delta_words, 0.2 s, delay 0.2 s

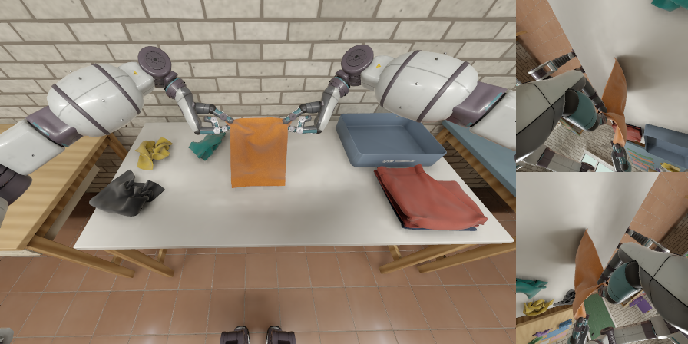R 102 392 514, -96 27 0, 21 75 -62, 0, tips 16 48 152, 25 67 154, 9 56 79. L -102 391 514, 96 27 8, 16 -75 64, 0, tips 18 -47 153, 26 -67 154, 9 -56 78. Base. Head 0 52. Camera 1483, 0 79 62, 100 0 0

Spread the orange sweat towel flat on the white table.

R right 1 tipnear 9 cw 2t509529488i504473487m500499500 L down 1 away 1 tipnear 9 ccw 2 tipright 1t507469487i504527487m500500500 B500500500 E500500
